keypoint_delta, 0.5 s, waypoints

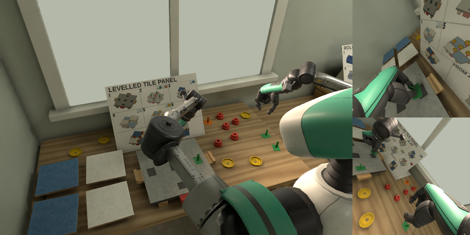R 356 581 831, -1 100 0, -72 -1 69, 14, tips 15 26 124, 15 67 125, 7 43 74, -10 40 66, -21 39 59. L -31 701 771, 0 100 0, 95 0 30, 0, tips 15 -39 124, 17 -52 126, 6 -44 67, -10 -41 60, -21 -40 54. Base. Camera 798, 0 60 80, 100 0 0

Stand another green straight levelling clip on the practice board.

R500500500t500500500i500500501m500500500r500500500l500500500 L495502502499500502499500501t501493498i502508498m500500500r500500500l500500500
